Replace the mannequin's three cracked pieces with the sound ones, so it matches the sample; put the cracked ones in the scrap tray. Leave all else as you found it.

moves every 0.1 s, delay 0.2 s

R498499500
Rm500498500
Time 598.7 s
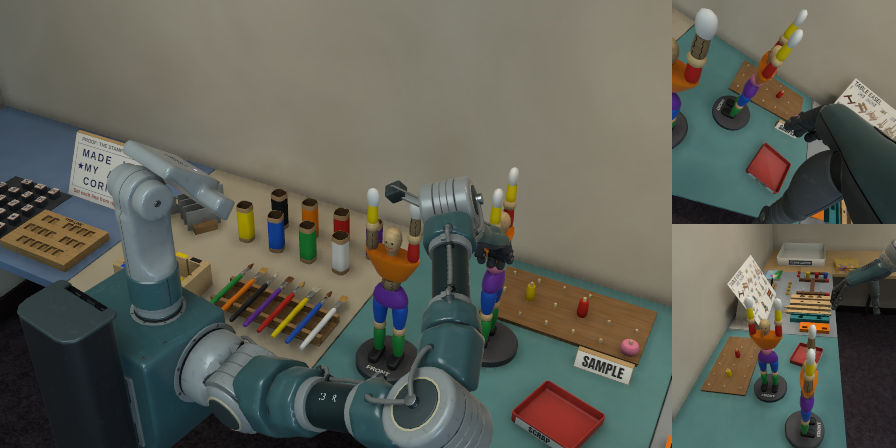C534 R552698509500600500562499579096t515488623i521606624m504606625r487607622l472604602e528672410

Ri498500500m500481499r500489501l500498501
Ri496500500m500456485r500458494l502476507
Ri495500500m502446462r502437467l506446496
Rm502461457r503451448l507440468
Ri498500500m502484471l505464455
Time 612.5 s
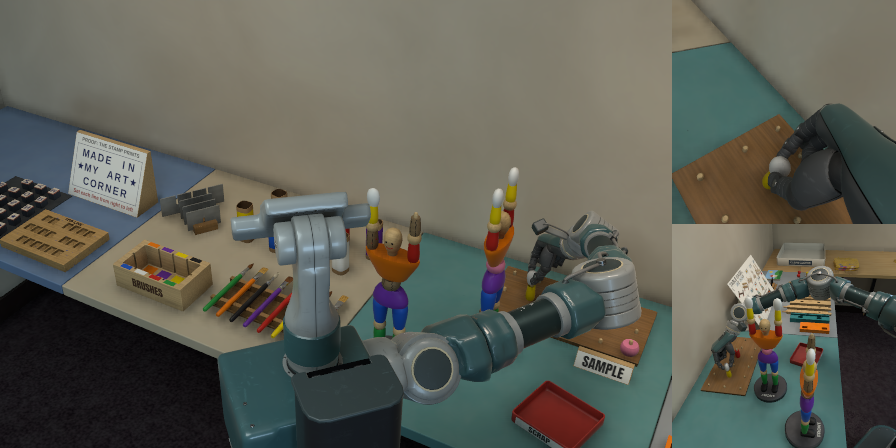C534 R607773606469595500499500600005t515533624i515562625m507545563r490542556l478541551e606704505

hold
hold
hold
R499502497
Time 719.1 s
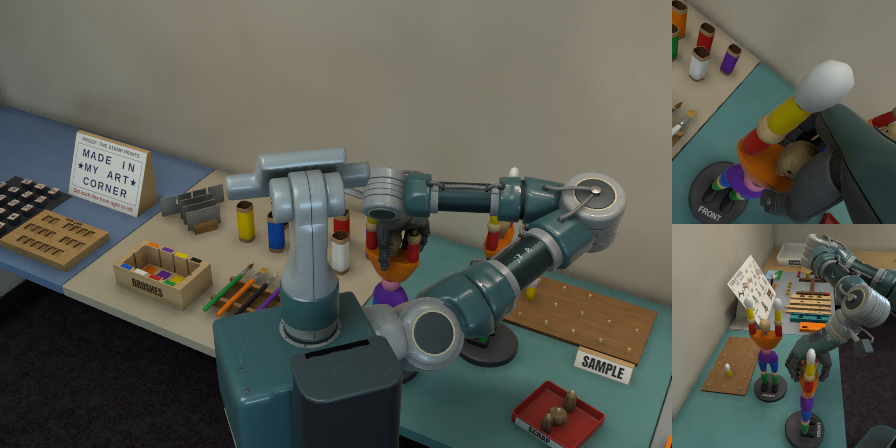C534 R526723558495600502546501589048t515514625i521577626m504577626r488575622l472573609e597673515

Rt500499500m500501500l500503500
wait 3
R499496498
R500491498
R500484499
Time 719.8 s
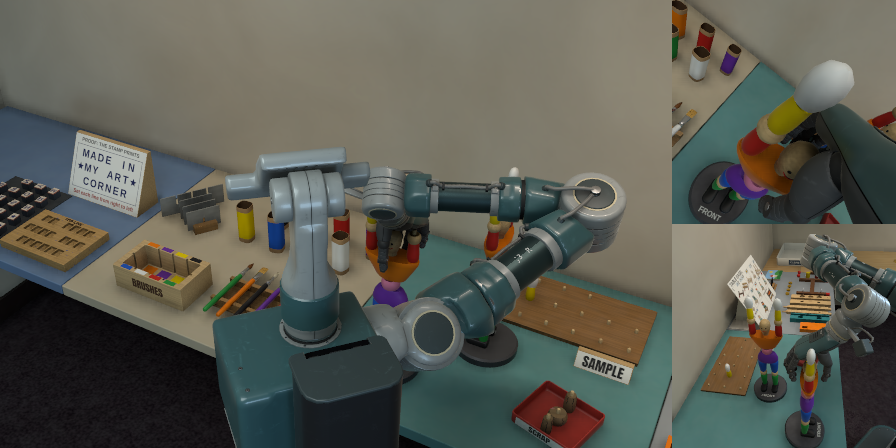C534 R526723558495600502546501589061t515509625i521585626m504585626r487585622l472587610e597673515

R500479499
R500473498
R500470498
R501469498
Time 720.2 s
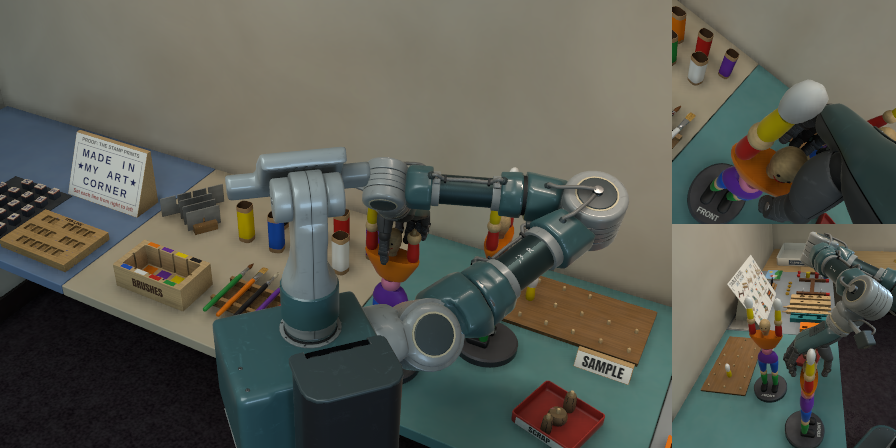C534 R526717557495600502546501589061t515509625i521585626m504585626r487585622l472587610e597672514

R500473499e500496498
R500483499
hold
hold
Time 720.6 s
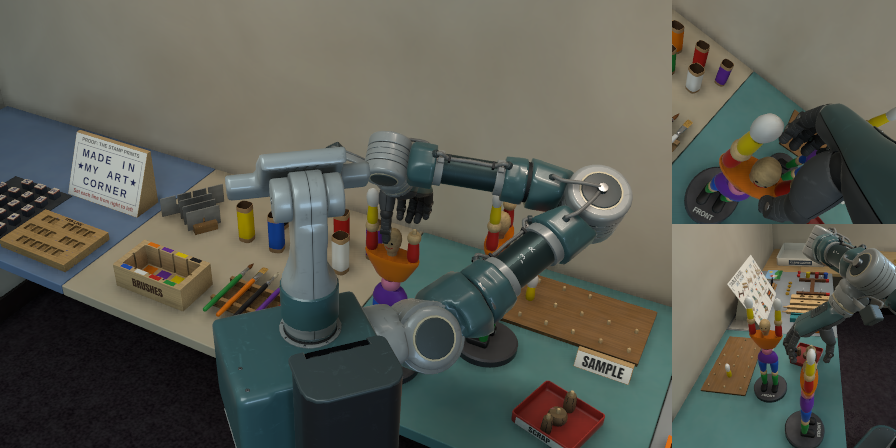C534 R526707557495600502546501589061t515509625i521585626m504585626r487585622l472587610e597668513

hold
R499499498
Rm500499499
Rt500498500i499503500m500494498r500499500
Rt500492501i498510501m500481489r500484495l500496500
Rt500485500i496515500m502463469r501462478l504468494
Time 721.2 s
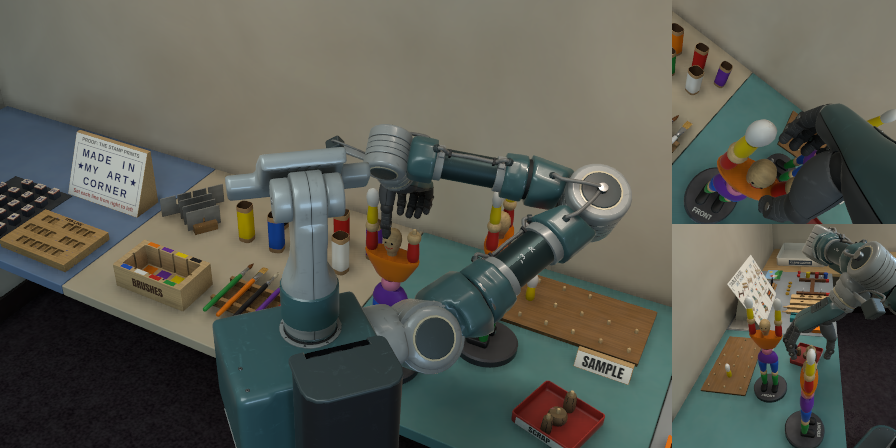C534 R527704557495600502545501589061t515509625i521585626m504584625r487585622l472587610e597668513

Rt500483498i495515498m502468461r502461459l507453473
Rt501488497i497510497m502483464r503476457l505464457
Rr501493472l502486462
Rt500497499l500500480
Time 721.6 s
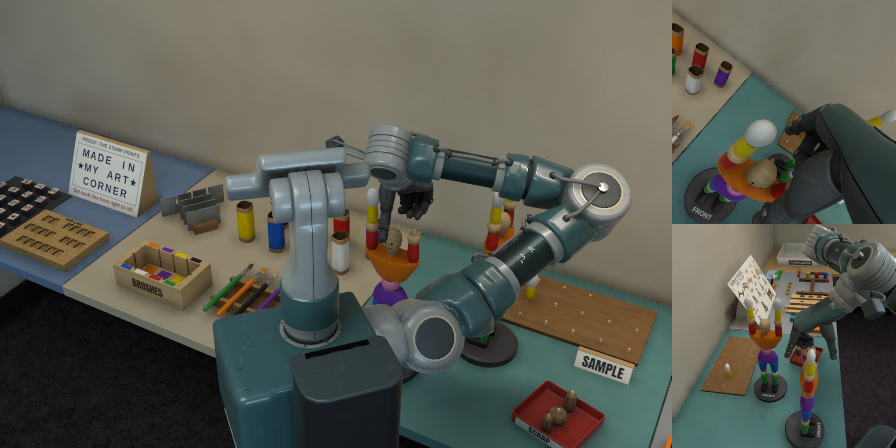C534 R527704557495600502546501589067t515492624i516603625m506545588r489543588l478544592e597668513

Rm500500497r500500497l501500494
Rr500500498l501500498
Rr500500498l501500498
Rr500500498
Rr500500498l500500498
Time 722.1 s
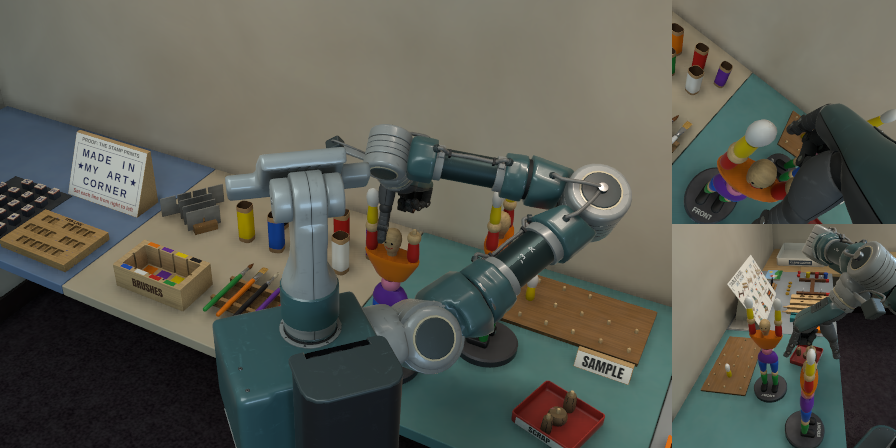C534 R527704557495600502545501589071t515487623i516603625m506544575r490540570l479538563e597668513

hold
Rl500500499
R500498499t500509502i499497501
R503490500t500515502i499491501
R510481502500500501500t500516501i500488500
R523473507500499502500t500512500i500490499
R536470512501498502500t500511500i500491500
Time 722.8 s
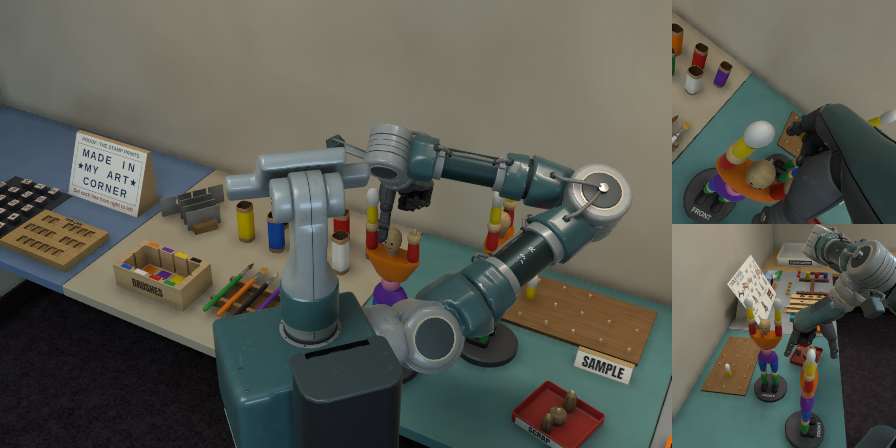C534 R527702557495600502545501589061t515495624i515598626m506544574r490540567l479539560e597668513

R545470515502498503500t500513500i500488500
R547473515502497503500t500513500i500487500
R547475515501497503500t500510500i500489500
R548477516502496503500t500498500i500499500
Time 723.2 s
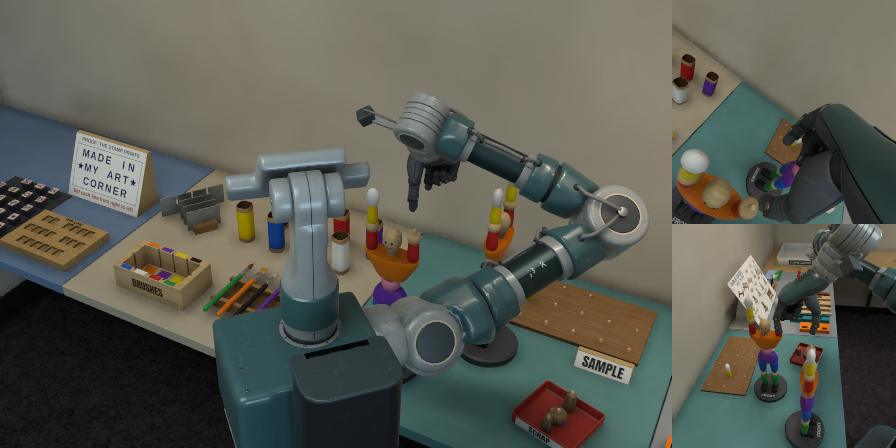C534 R540691562492600502544502590037t515512625i515583626m506544574r490540567l479539560e603675506

R549481516502496504500t501504499i501493499m500500499r500501498l500501499
R551485516502496504500t500501500i500496500m500500501r500500499l500501500
R552490515502495504500t500504500i500496500m500500501
R553497515502495505500t500501500
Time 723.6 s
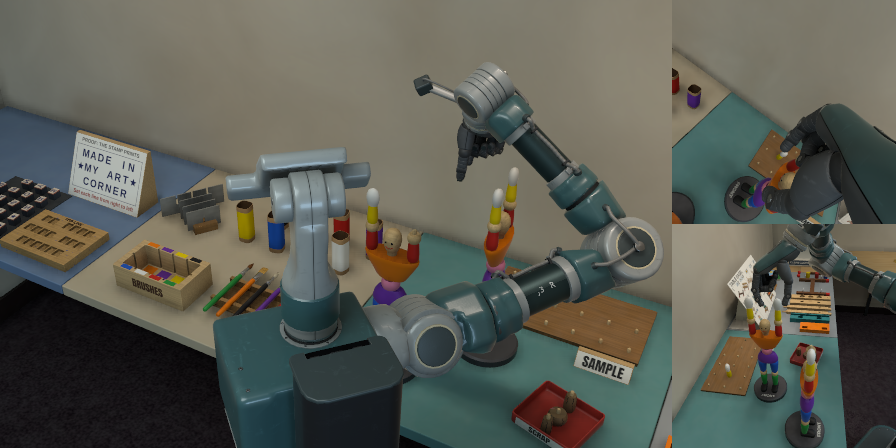C534 R558683568487599503539502592027t515518625i515575625m506544574r490540567l479539560e607684501

R551509513502495505500t501509498i501491498m500500498r500500499l501500499
R548521511502496505500t500502500i500499500m501500500r500500501l500499500
R541533508502496505500t500505499i500496499m500500499r500501500e504532486
R534541505503496505500t500510498i501490498m500500497r500501498l500500498e504534481
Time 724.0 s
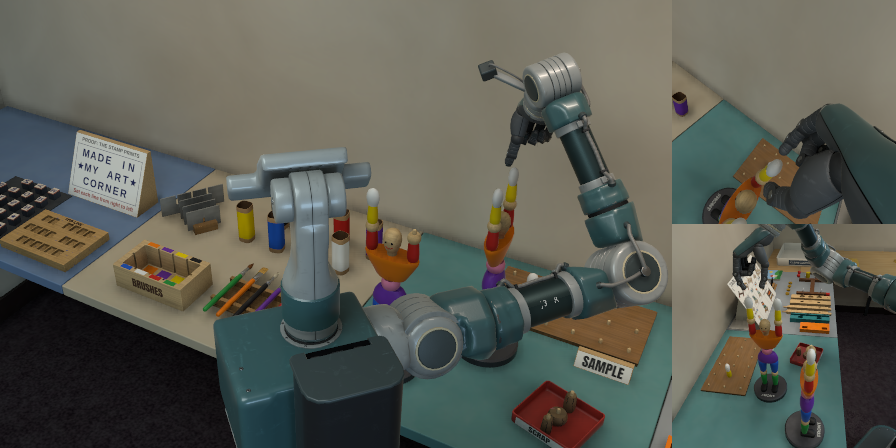C534 R582681576478597504532503595018t516524624i516569625m506543574r490540566l479540559e609692498

R527548503502496505500t499498501i499502501m500500501r500501500l501500500e502535481
R522551503502497505500m500500502r500500501e500534482
R518552505502498505500
R516553506502498505500
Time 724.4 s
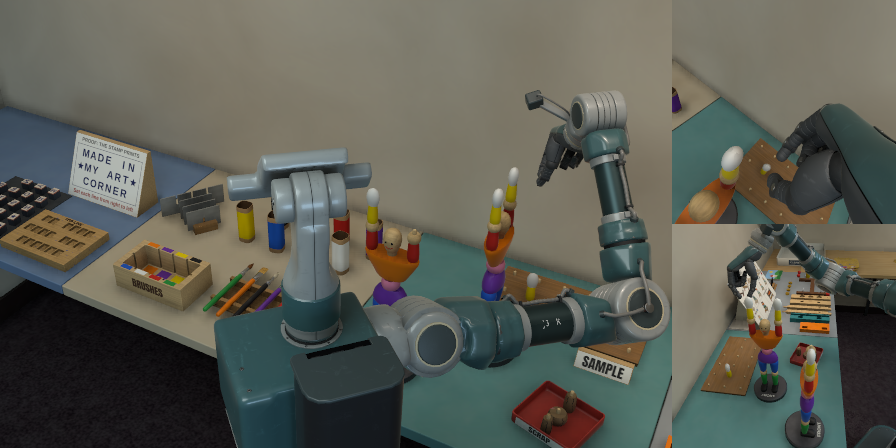C534 R597697579470595505526503597007t516531623i516562624m506543572r490541565l479539558e610705491

R514553508502498505500
R513553511502498505500
R512553514502499505500
R512552516502499504500e497509499
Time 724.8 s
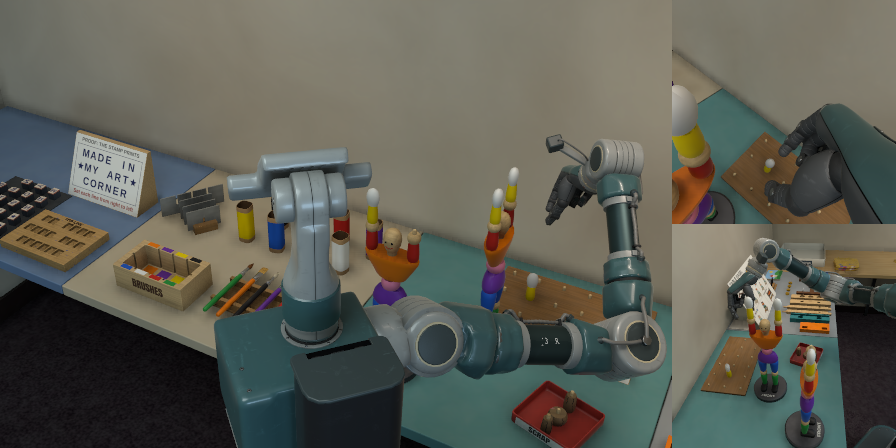C534 R604719582463593506522503598018t515524625i515569626m506543574r490541566l479539560e609717485

R512551518502499504500e498504504
R512550520502499504500
R510549523502498504500
R509547524502498503500
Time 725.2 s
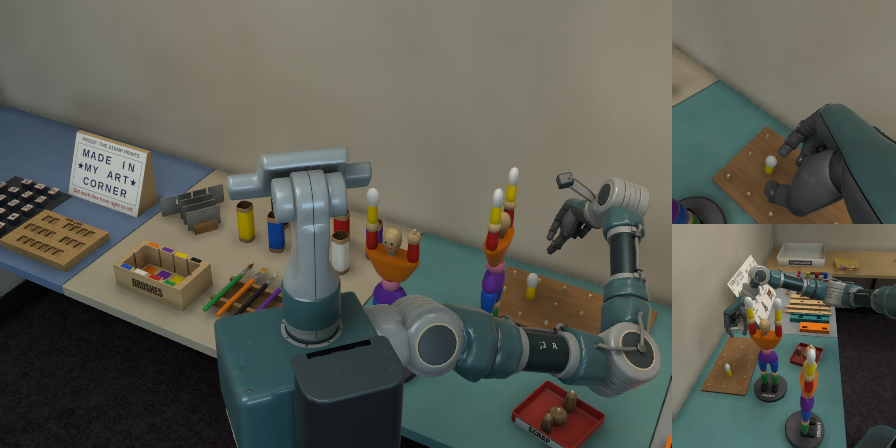C534 R609741589457590507520502598018t514524625i515569626m506543574r490541566l479539560e608721485

R508546524502499503500
R505544522502499502500
R499539518e484511529
R493533512501500500500
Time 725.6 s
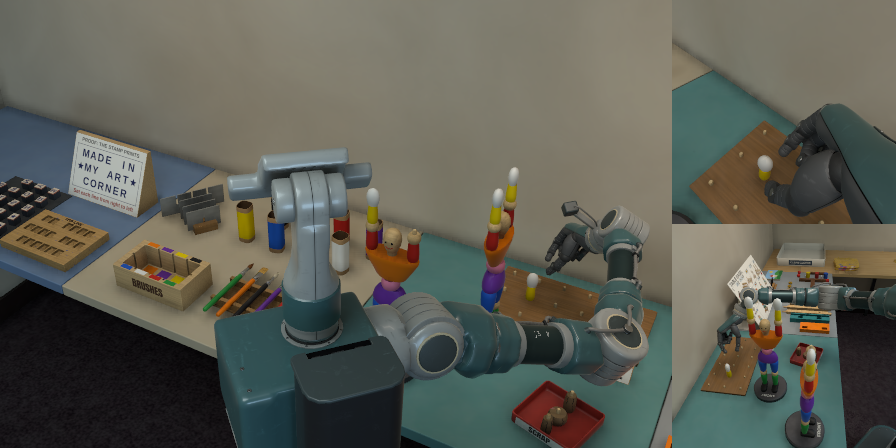C534 R613761599452587507517501599018t514524625i515569626m506543574r490541566l479539560e605722494

R493520505
hold
hold
R499498498500500500500
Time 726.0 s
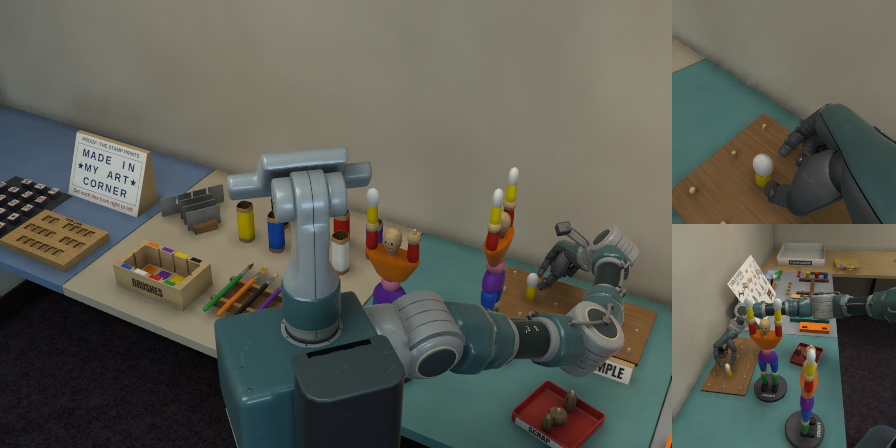C534 R612775605450587508516500599018t514524625i515569626m506543574r490541566l479539560e600727502

hold
hold
hold
hold
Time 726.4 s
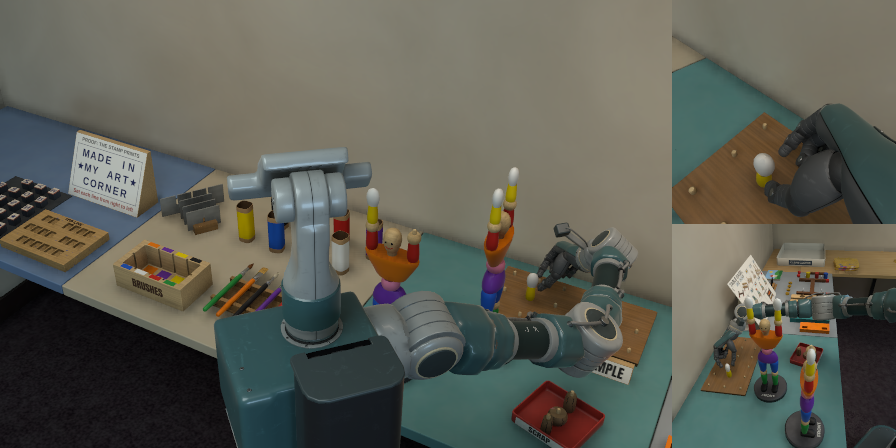C534 R612776605451587508516500599018t514524625i515569626m506543574r490541566l479539560e600727502

R499498497
R500497497
hold
hold
hold
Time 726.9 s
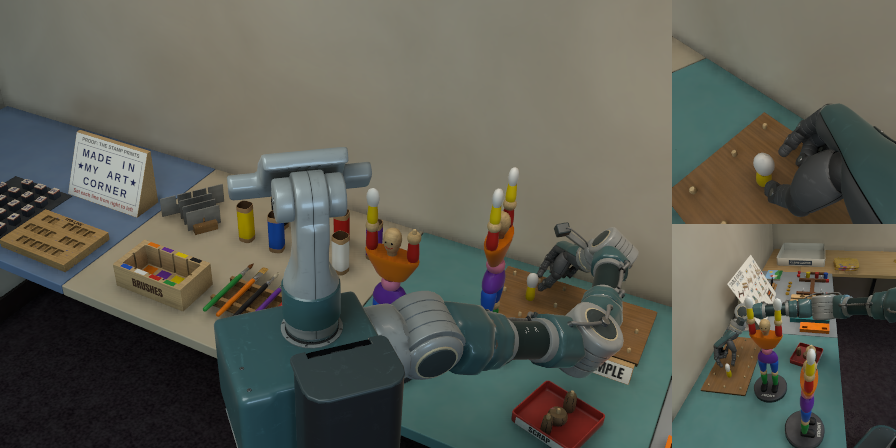C534 R612775605451587508516500599018t514524625i515569626m506543574r490541566l479539560e600727502

R495506497
R491513497t501502500i500499500
R489517498
R489515500t500504500i500496500
R492511499t500506500i500494500
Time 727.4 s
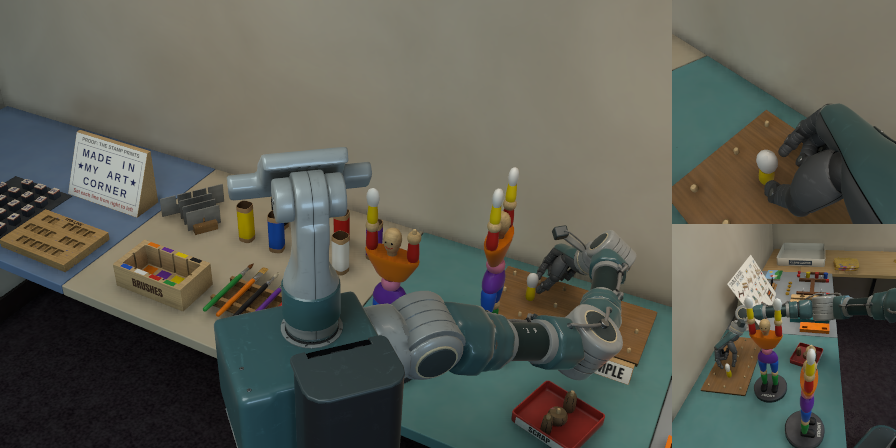C534 R611777605451587508516500599018t515524625i515569626m506543574r490541566l479539560e600728501

R495506499t500506500i500493500
R498502498t500505500i500494500
R498500498t500503499i501495499
Rt500507498i501492497m500500498r500500498l500501498
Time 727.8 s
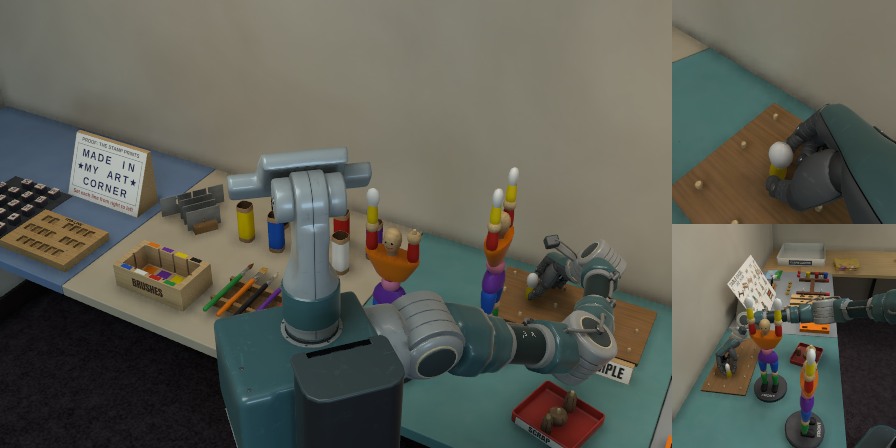C534 R608783605451587508516500599008t515530625i515563626m506543574r490541566l479539560e598731502

Ri501491497m500500497r500500497l500500497
Rt501507498m500500497r500500497l501500497
R499496498m500500497r500500497l501500497
R499492498t501507498m500500497r500500497
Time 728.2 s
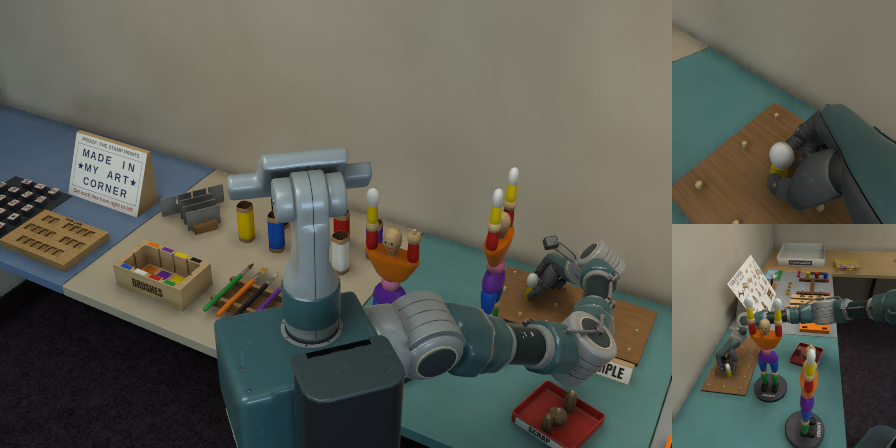C534 R608783605451587508516500599006t515532624i515561625m506544573r490541564l479539558e598731501

R499487498m500500497r500500497l500500498
R499483498m500500497r500500497l500500498
R499475498
R499466499m500500497r500501497l500501498
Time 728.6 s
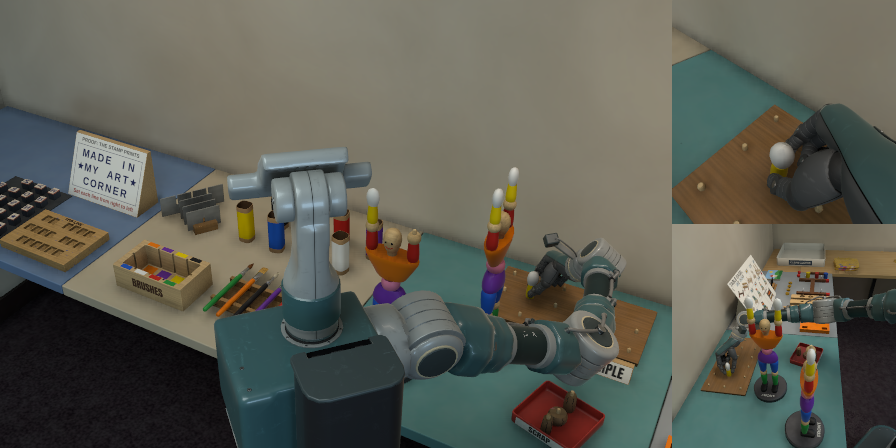C534 R608781605451587508516500599006t515532624i515561626m507544569r490540561l479539555e599730501

R498454499
R496446498m500500497e513472496
R492441498r500501499l500501499
R487442499
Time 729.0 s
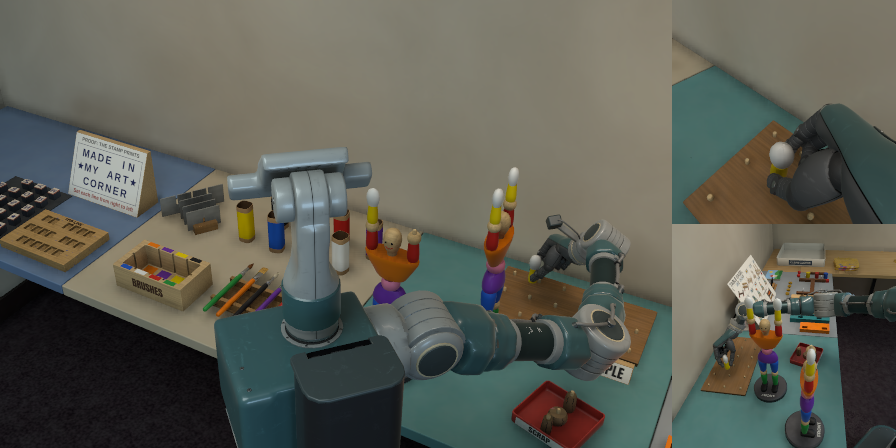C534 R608768605451587508516500599006t515532624i515561625m507544566r490541557l479540552e603725499

R481444499m500501499r499501499l500501499
R476446499
R472448498
R469450497500500501500
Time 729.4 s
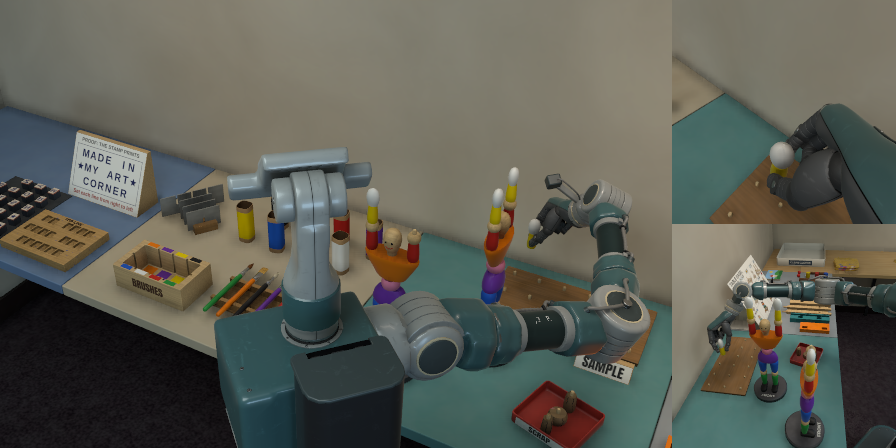C534 R603745606451587508516500599006t515532624i515561625m507544563r490542556l478541551e607713497

R466452496
R464453495
R464453492
R464454489
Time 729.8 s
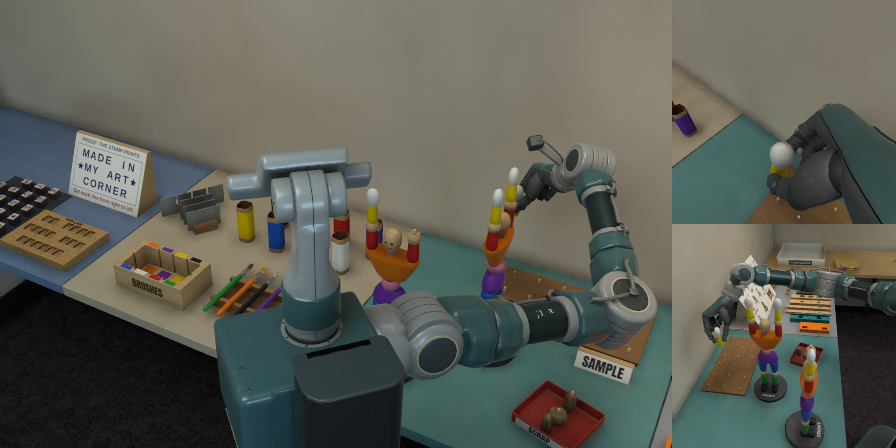C534 R591724605450586508517500599006t515532624i515561625m507545563r490542556l478542551e608706497

R464456486
R463458482
R462462476499499501500
R461467470
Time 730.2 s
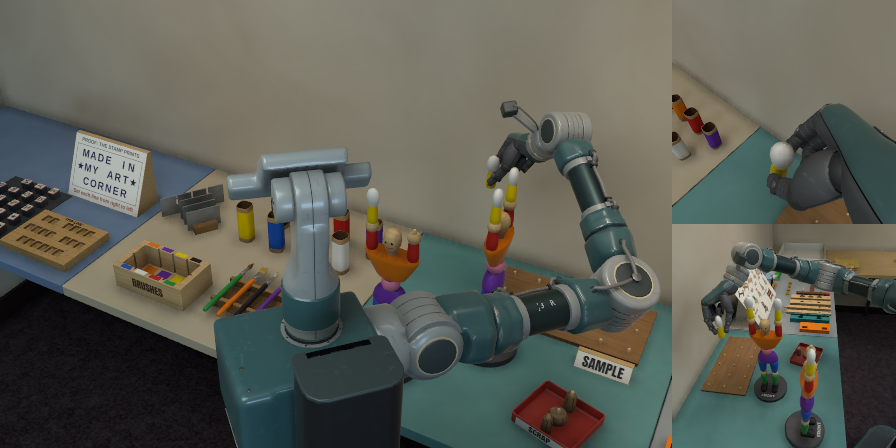C534 R578708602450586508517500599006t515532624i515561625m507545563r490542556l478542551e609699499

R462475464
R463483459
R464490455
R465495452e499520497
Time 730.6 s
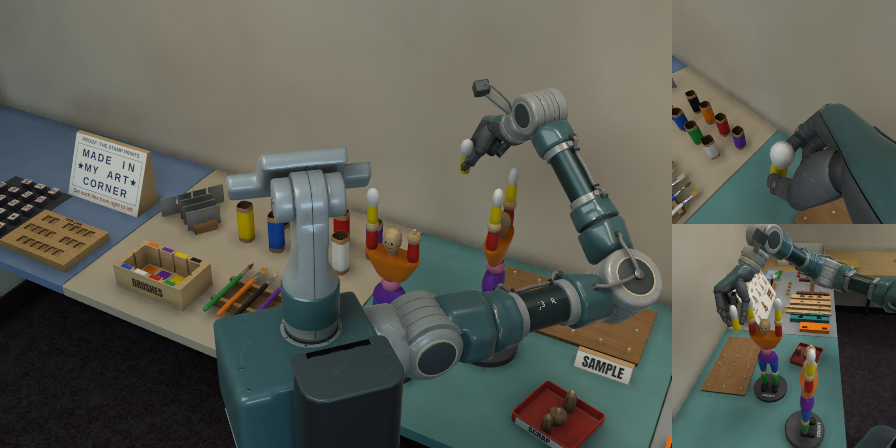C534 R561693590450586507516501599006t515532624i515561625m507545563r490542556l478542551e609697499

R467501451
R469505450
R470508451
R473511454
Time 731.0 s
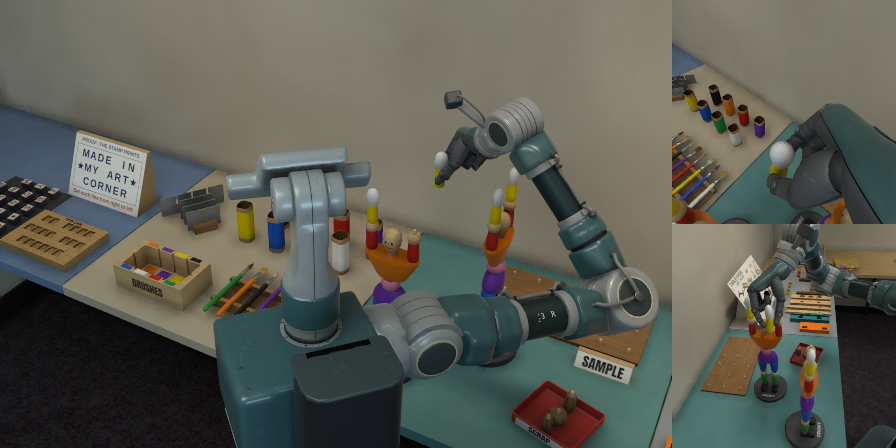C534 R547690572450586508517501599006t515532624i515561625m507545563r490542556l478542551e608705498

R480514466
R488515479
R494510491
hold
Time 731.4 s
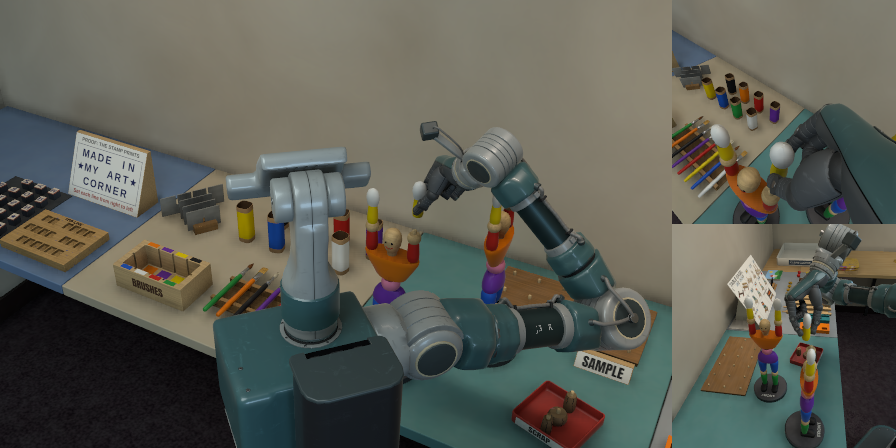C534 R536695554450586508517500599006t515532624i515561625m507545563r490542556l478542551e607713498

R499500499
hold
hold
R499501498
R500502498500500499500
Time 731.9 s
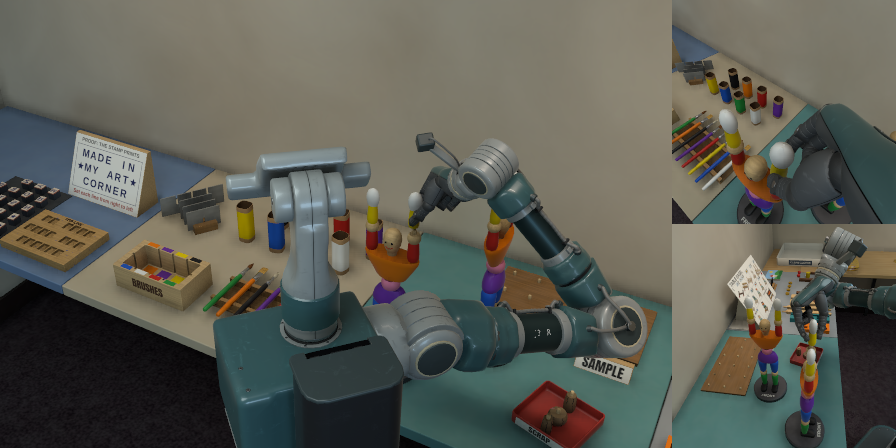C534 R535698552450586507516501599006t515532624i515561625m507545563r490542556l478542551e606716497

R500503498
R500503498
R499504498
R499504499
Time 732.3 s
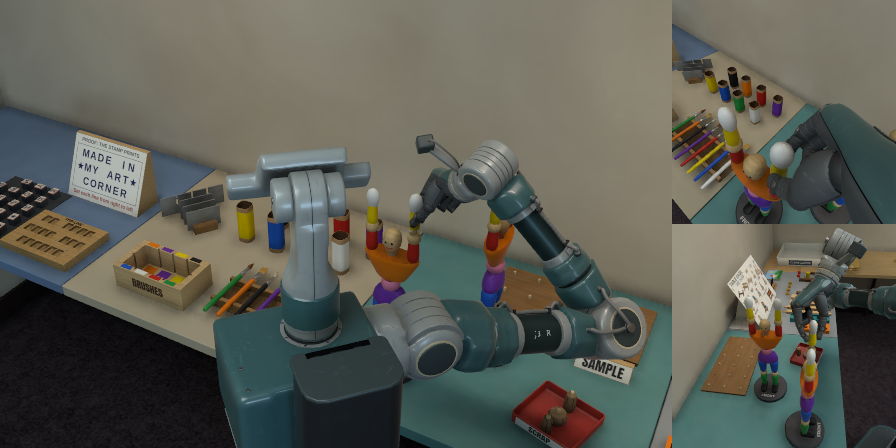C534 R536698552450587507516501599006t515532624i515561625m507545563r490542556l478542551e606717497

hold
hold
hold
hold
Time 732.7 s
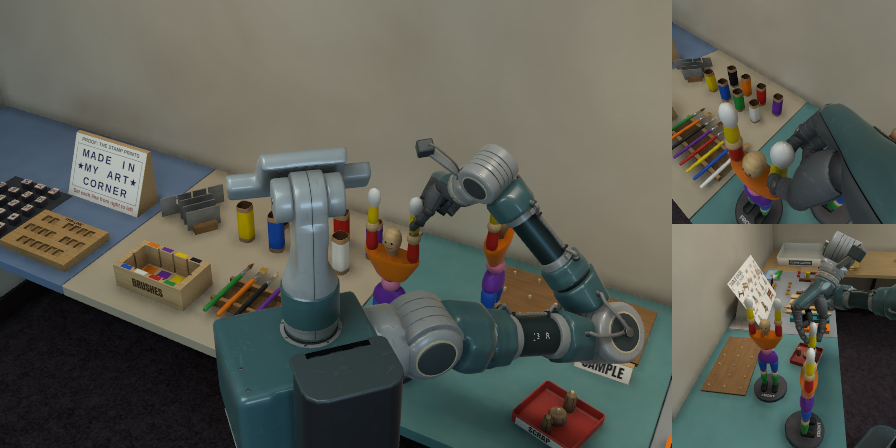C534 R536700552450587507516501599006t515532624i515561625m507545563r490542556l478542551e606719497

hold
R499500499
hold
hold
hold
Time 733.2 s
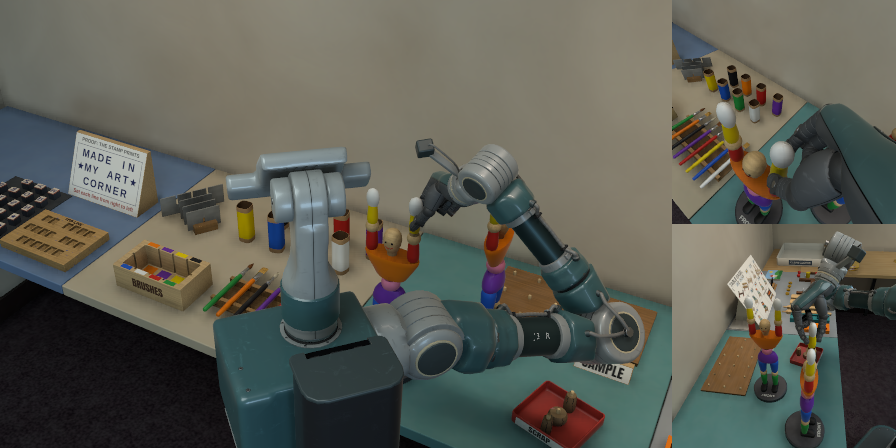C534 R536700552450587507516501599006t515532624i515561625m507545563r490542556l478542551e606719497

R499503499
R499506499t501506498i501494498r500501500
R499505499t500502499i500498499
Rt500499500i500501500r500499500
Rt500499500i500501500r500499500
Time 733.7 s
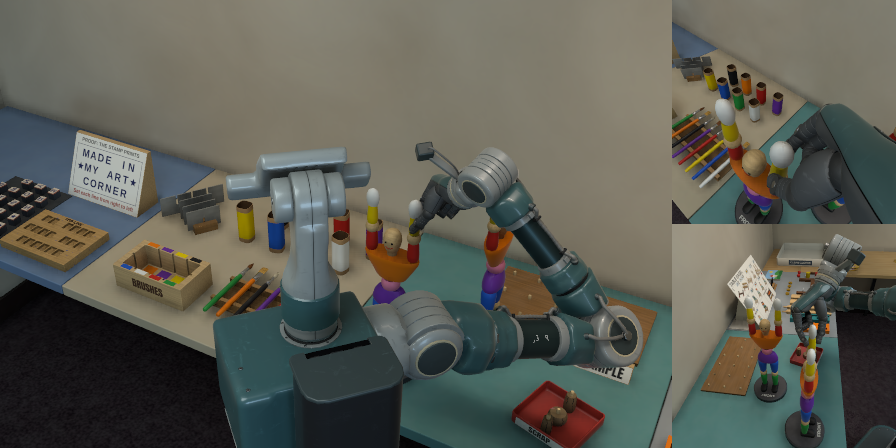C534 R536702552450587507516501599007t515532624i515561625m507545563r490543556l478542551e605720496

Rt500498500i500502500
Rt500498500i500502500
Rt500495500i500506500m500500502r500500501l500499501
Rt500495500i500506500m500501504r500498503
Rm500498507r500499506l501498505
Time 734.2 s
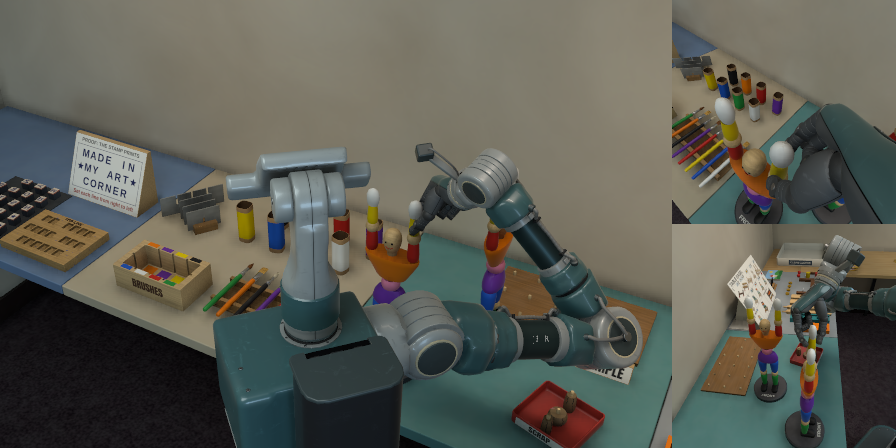C534 R536702552450587507516501599010t515529624i515564625m507545563r490542556l478542551e605721496

Rt500498500m500498508l501499504
Rr500500503l501498504
Rr500500502l500500504
Rm499501502r500500502
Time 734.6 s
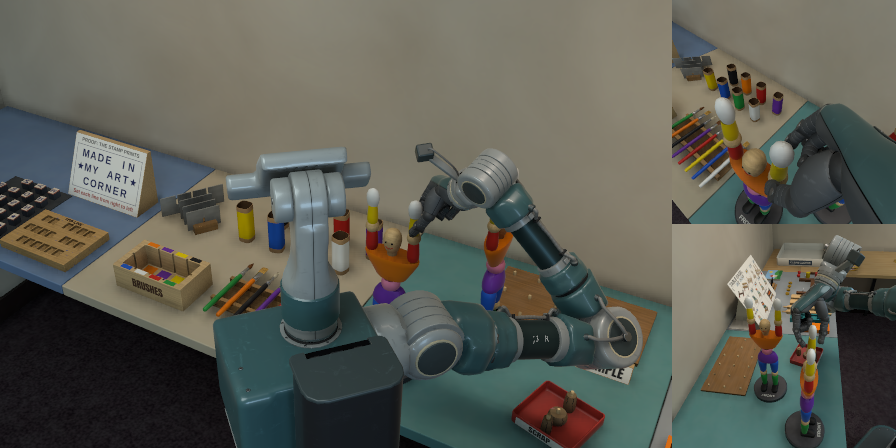C534 R536702552450587507516501599017t515525624i515570625m507544569r490540561l478540554e605721496

Rr500500502l501500502
Rr500500502l501500501
Rr500500502
R501496499
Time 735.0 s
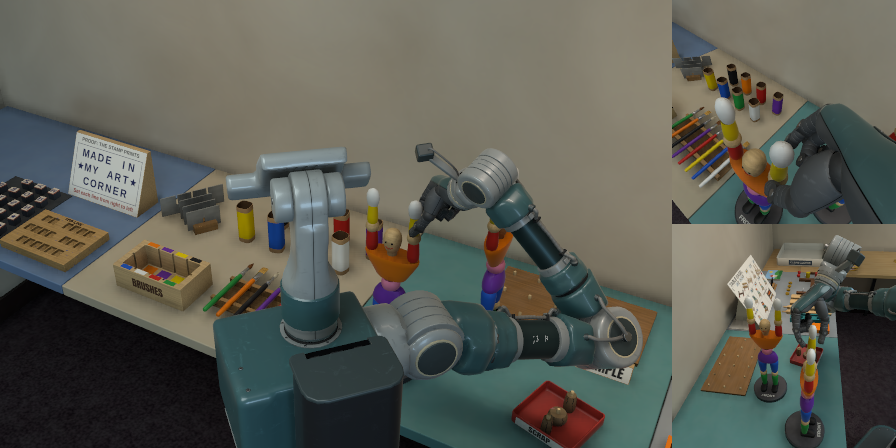C534 R536702552450587507516501599018t515524624i515570625m506544574r490540564l478539559e605721496

R503492498
R506487498
R509482497
R512473493
R513466487t500496500i500503500
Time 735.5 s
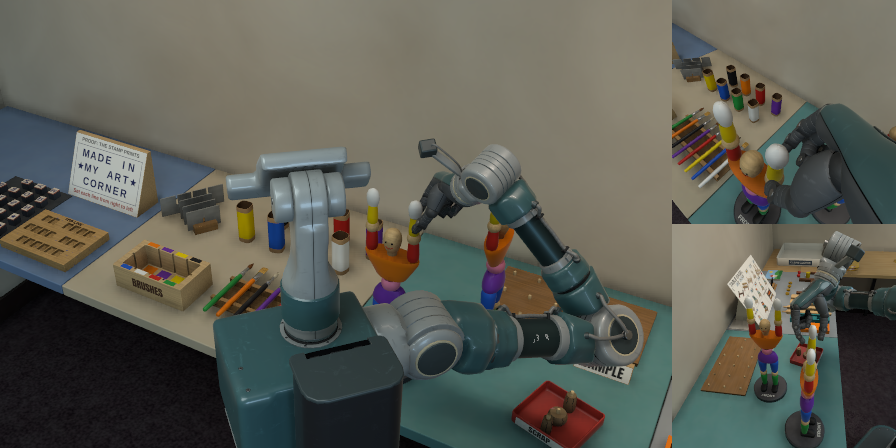C534 R537699552450587507516501599018t515524624i516570625m506544574r490540566l479539559e605719497

R505462477t500491500i500509500
R494461468t500497500i499502500
R479463464t500494500i499505500
R469468464t500497500i500502500
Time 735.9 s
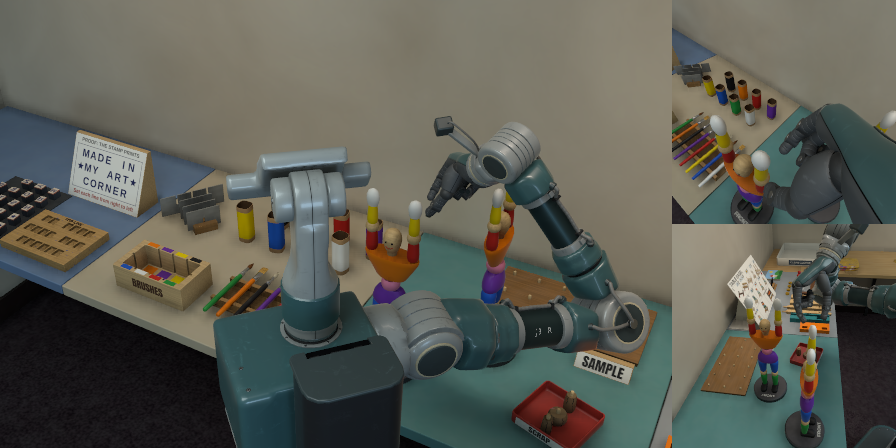C534 R542687547450586507516501599024t515520624i516574626m506544574r490540566l479539559e607711498

R463476463t500492500i500508500
R463482462t500498500i500502500
R469485465t500495500i500505500
R478487472t500491500i500509500
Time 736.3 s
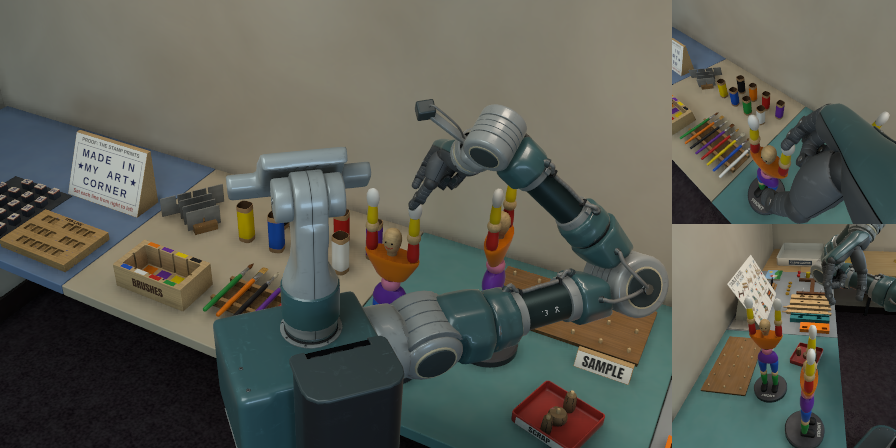C534 R533675534451587507516501599031t515515624i515578626m506544574r490540566l479539559e609690497

R488492484t500485500i500514500
R495497494t500483500i500516499
R498500499499500500500t500487500i500512499
hold
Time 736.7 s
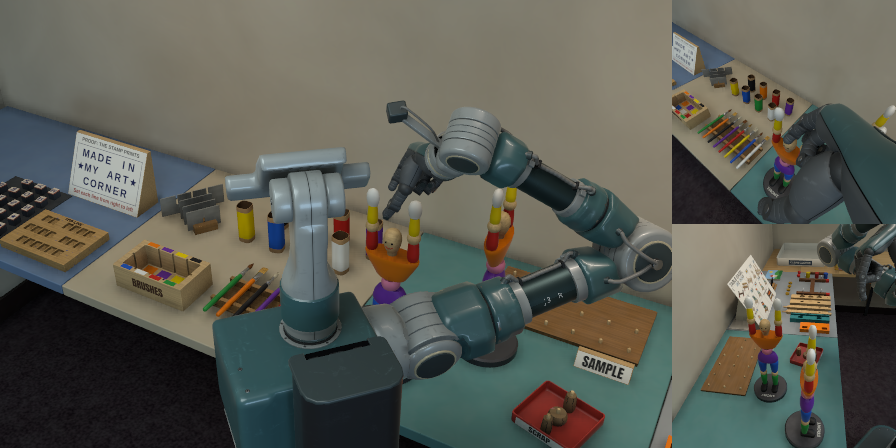C534 R522669521451587508516501599049t515504624i515590626m506544574r490540566l479539559e609675493

hold
hold
hold
hold
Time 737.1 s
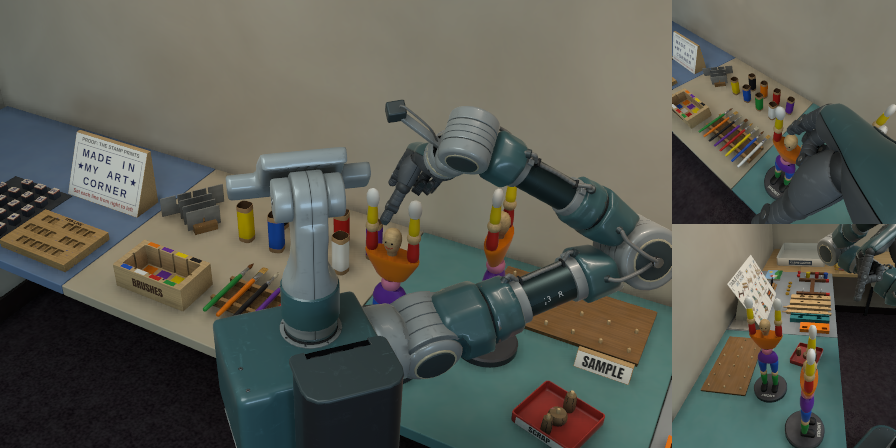C534 R522669521451587507516501599067t515491624i515603625m506544574r490540566l479539559e609675493

hold
hold
hold
hold
